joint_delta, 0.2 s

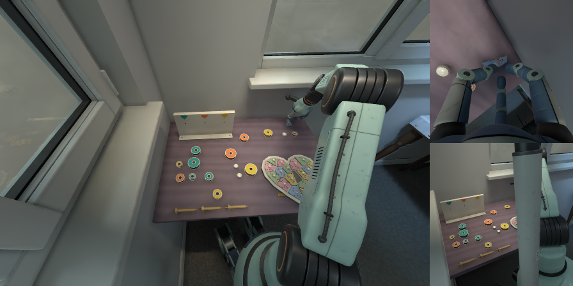R joints 46 41 73 22 43 23, 483 -463 65, 30 -12 -95, 12 -98 16, 17, tips 0 -16 147, 14 8 146, -14 8 147. Torso joints 150. Base. Camera 52 184 632, 57 -21 -79, -35 -94 0

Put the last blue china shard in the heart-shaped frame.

R496515508508477491499t500501499i500500500m500500500
